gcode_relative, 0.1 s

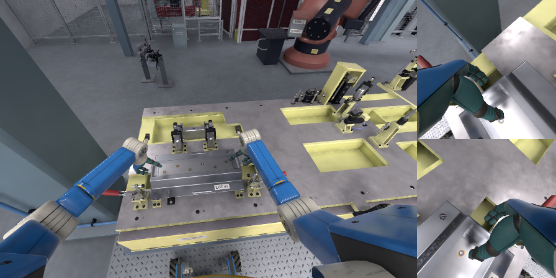R 608 -214 741, 11 50 -86, 7 -87 -50, 74, tips 15 1 125, 21 90 125, 4 91 125. L 604 225 742, 12 -50 -86, -6 -87 50, 73, tips 15 -3 125, 21 -91 125, 4 -91 125. Base. Head -6 48. Camera 133 -8 1460, 66 -7 -75, -10 -99 0

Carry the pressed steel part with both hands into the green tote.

T1 G91 G1 X-0.5 Y3.5 Z-5.9 A0.0 B0.0 C0.0 S66.5
T1 M100 (thumb) 0.1 1.7 0.0
T1 M100 (middle) 0.0 -1.2 0.0
T2 G91 G1 X-0.5 Y-4.2 Z-6.1 A0.0 B0.0 C0.0 S64.9
T2 M100 (thumb) 0.0 -0.9 0.0
T2 M100 (index) 0.0 1.0 0.0
T2 M100 (middle) 0.0 1.1 0.0
